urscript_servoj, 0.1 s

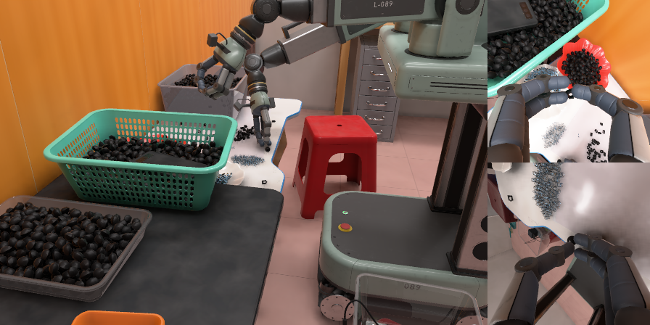R joints -20 67 151 40 -76 71, 476 149 32, -27 57 -78, 34 -70 -63, 0, tips 0 -1 141, 12 15 146, -12 15 146. L joints 17 87 16 -6 -48 124, 608 363 236, 58 26 -77, 67 -69 27, 3, tips 0 12 129, 12 -7 130, -12 -8 131. Torso joints 517. Camera 303 1322 540, 18 -88 -44, -98 -20 0
servoj([-0.3503, 1.1673, 0.151, 0.7025, -1.3219, 1.2327]) # right
rq_move(255) # right
set_thumb([0.000, -0.001, 0.141]) # right
set_index([0.012, 0.015, 0.146]) # right
set_middle([-0.012, 0.015, 0.146]) # right
servoj([0.3026, 1.5223, 0.016, -0.0995, -0.8370, 2.1726]) # left
rq_move(249) # left
set_thumb([0.000, 0.012, 0.129]) # left
set_index([0.012, -0.007, 0.130]) # left
set_middle([-0.012, -0.008, 0.131]) # left
set_torso([0.517])

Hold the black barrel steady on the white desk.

servoj([-0.3550, 1.1649, 0.152, 0.7020, -1.3213, 1.2301]) # right
set_thumb([0.000, 0.000, 0.141]) # right
servoj([0.2134, 1.4633, 0.015, -0.0922, -0.9645, 2.5072]) # left
rq_move(253) # left
set_thumb([0.000, 0.011, 0.129]) # left
set_middle([-0.012, -0.006, 0.130]) # left
